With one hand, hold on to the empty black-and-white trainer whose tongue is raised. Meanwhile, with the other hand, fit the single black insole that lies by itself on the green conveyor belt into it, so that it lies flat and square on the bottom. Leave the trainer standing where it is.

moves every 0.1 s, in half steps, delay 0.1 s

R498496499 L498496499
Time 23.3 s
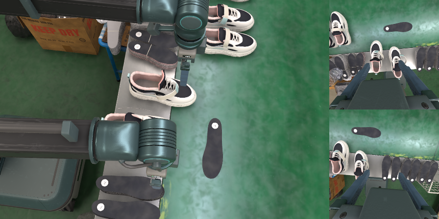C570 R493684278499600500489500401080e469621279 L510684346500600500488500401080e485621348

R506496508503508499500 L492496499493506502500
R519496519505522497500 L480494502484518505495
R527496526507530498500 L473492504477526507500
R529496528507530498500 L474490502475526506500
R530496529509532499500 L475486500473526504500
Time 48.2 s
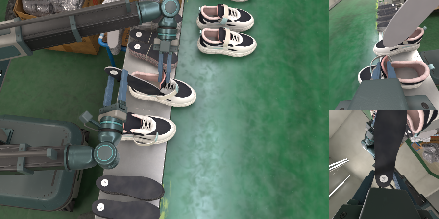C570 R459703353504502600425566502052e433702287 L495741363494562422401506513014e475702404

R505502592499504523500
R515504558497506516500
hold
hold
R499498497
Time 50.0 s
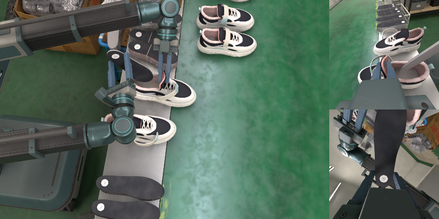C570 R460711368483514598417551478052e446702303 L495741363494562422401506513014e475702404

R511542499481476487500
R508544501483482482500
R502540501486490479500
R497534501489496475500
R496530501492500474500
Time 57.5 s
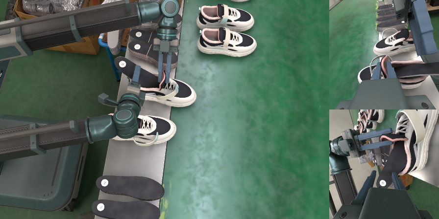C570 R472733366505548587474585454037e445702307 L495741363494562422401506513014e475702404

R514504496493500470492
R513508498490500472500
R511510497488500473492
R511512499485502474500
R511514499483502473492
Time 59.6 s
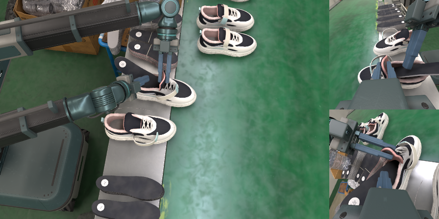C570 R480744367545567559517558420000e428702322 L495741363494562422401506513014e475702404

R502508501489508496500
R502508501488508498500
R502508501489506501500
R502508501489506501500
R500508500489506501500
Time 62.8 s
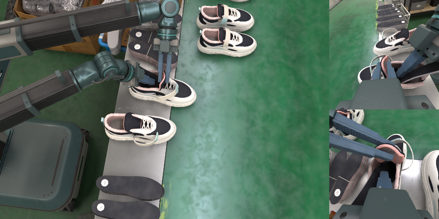C570 R485755368552584516496521402000e431702345 L495741363494562422401506513014e475702404

R504506495494504506500
R504506495495504509500
R502508494495504509500
R502508494495504509500
R503506492495504509500
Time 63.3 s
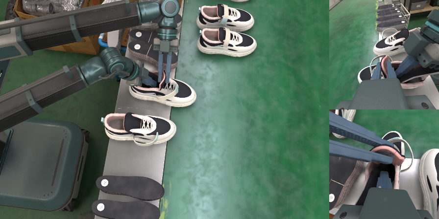C570 R487757367546588509490515402000e435702348 L495741363494562422401506513014e475702404

R498496499501500498500
hold
hold
hold
hold
hold
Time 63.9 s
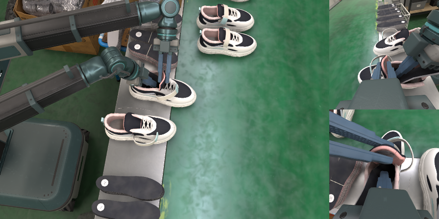C570 R486758367546588509490515402000e436702349 L495741362494562422401506513014e475702404

R498492499509496499500
R494488500516490497500
R492486497520488496500
R492484497520490496500
R492482497520490496500
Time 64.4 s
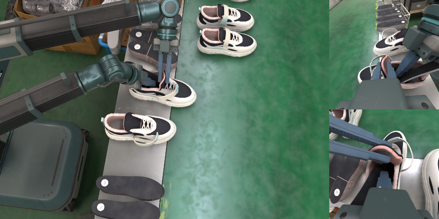C570 R486756367547586522497527404000e434702343 L495741363494562422401506513014e475702404

R492480497520490496500
R492480497520490496500
R492478499520490498500
R492476497521490499500
R491474497521490499500
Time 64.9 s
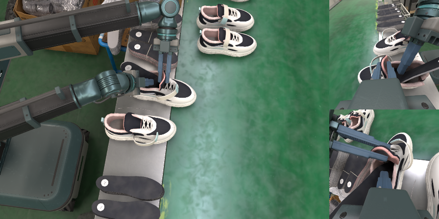C570 R484751367546579542506544410000e432702332 L495741363494562422401506513014e475702404

R489472494523490499500
R489472496523490501500
R491472495523490506500
R491474495525490508510
R492474493523492512507
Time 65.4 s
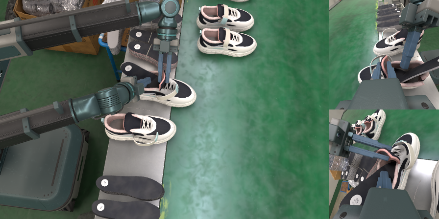C570 R482745366539568562513562423000e433702321 L495741363494562422401506513014e475702404

R491476495522494516509
R491478495522494518500
R492478493520494521513
R491480495518496523500
R491484495515498524515
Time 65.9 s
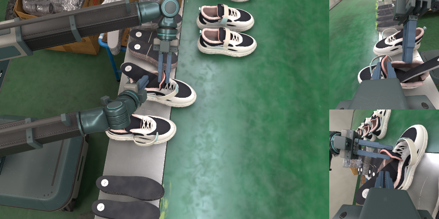C570 R480740364525560576505578437006e439702312 L495741363494562422401506513014e475702404

R491488497512500527500
R490492499510502528507
R490494499508502528500
R490494499505502529507
R489494501505504529500
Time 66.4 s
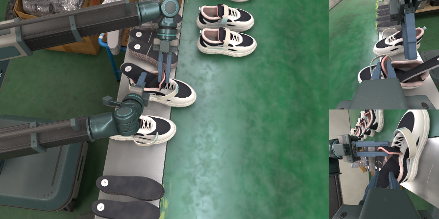C570 R477738364511557582484582445032e445702308 L495741363494562422401506513014e475702404

R489494503503506528509
R489494501503508528500
R489494501503508528509
R489494501501508528500
R489496501501508528509
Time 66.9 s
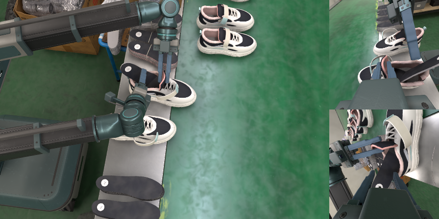C570 R475737364501556583458576450051e449702308 L495741363494562422401506513014e475702404

R489496501501506530500
R489494501499506529510
R489494501499506529500
R489494501499506529510
R489494501499504529500
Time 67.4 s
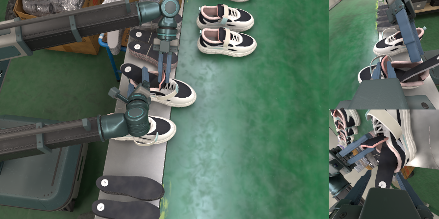C570 R472737365491555583436561453077e453702308 L495741363494562422401506513014e475702404

R490494499498502527500
R494494500499500516500
R498496499500500506500
R498496499
hold
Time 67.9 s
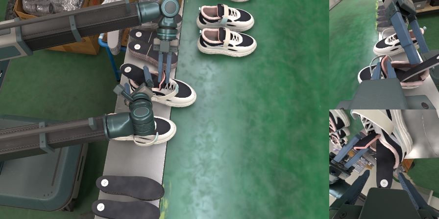C570 R471736365484554583427549453080e457702309 L495741363494562422401506513014e475702404

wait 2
R489496509
R481494519501500498500
R475494523503498497500
R478494522
R487494513
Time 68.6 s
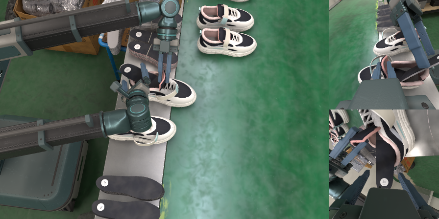C570 R467736369484553583428551453080e453702312 L495741363494562422401506513014e475702404

hold
R498496499
hold
hold
hold
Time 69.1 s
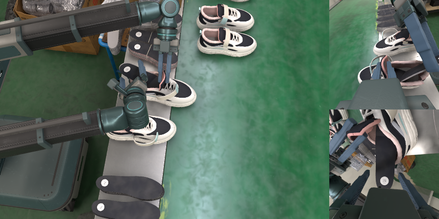C570 R467735370484553583428551453080e452702313 L495741363494562422401506513014e475702404

hold
hold
hold
R494496504
R491496510500500500496
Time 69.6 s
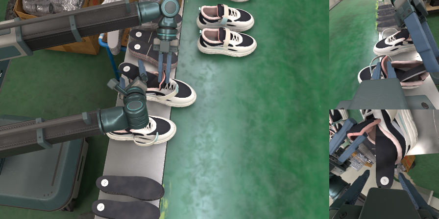C570 R467735370484553583428551453080e452702313 L495741363494562422401506513014e475702404

R491496508
R495496503500500500496
hold
R498498499500500500496
hold
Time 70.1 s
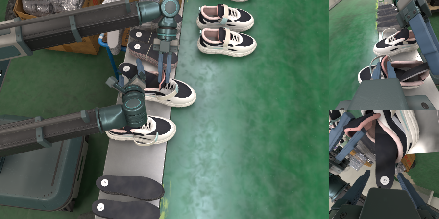C570 R465735372484553583428551453072e451702314 L495741363494562422401506513014e475702404

R499496497500500500496
hold
R498496499501500498496
hold
R498496499500500500496
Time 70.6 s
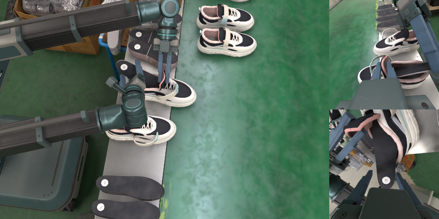C570 R465735372484553583428551453064e451702314 L495741363494562422401506513014e475702404

hold
R499496497500500500496
hold
R498498499500500500496
hold
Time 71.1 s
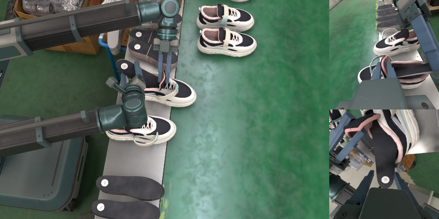C570 R466735372484553583428551454052e451702314 L495741363494562422401506513014e475702404

R498496499500500500496
hold
R498496499500500500496
hold
R498496499500500500496
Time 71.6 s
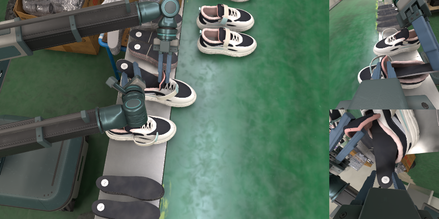C570 R466735372484553583428551453044e451702314 L495741363494562422401506513014e475702404

hold
R499496497500500500496
hold
R498498499501500498496
hold
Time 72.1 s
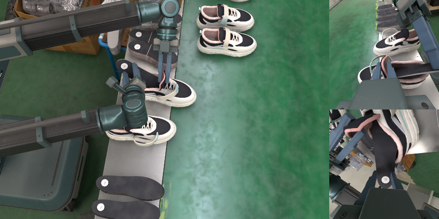C570 R466735372484553583428551454032e451702314 L495741363494562422401506513014e475702404

R498496499500500500496
hold
R498496499500500500496
hold
R498498499500500500496
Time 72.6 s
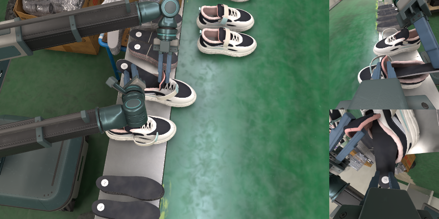C570 R466735372484553583428551454024e451702314 L495741363494562422401506513014e475702404

hold
R498496499500500500496
hold
R498496499500500500496
hold
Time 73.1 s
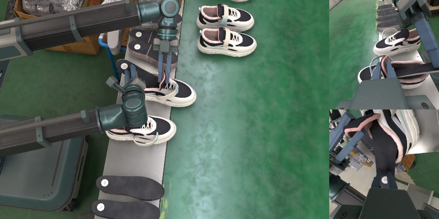C570 R466735372484553583428551453012e451702314 L495741363494562422401506513014e475702404

R499496497500500500497
hold
R498496499501500498497
hold
R498498499500500500500
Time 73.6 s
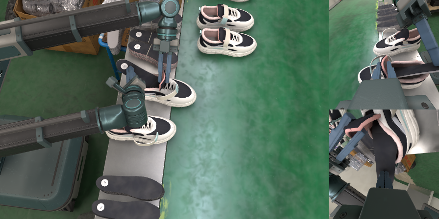C570 R466735372484553583428551454000e451702314 L495741363494562422401506513014e475702404

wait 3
R498496499500500500540
R498496499500500500540
R498496499500500500540
R498496499500500500540
R499496497500500500540
R499496497500500500540
R498496499500500500540
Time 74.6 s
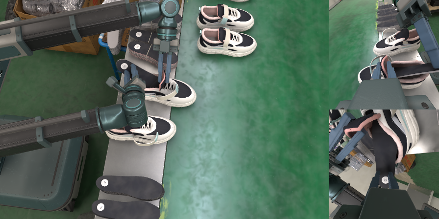C570 R466735372484553583428551453029e451702314 L495741363494562422401506513014e475702404

R498496499500500500530
hold
hold
hold
hold
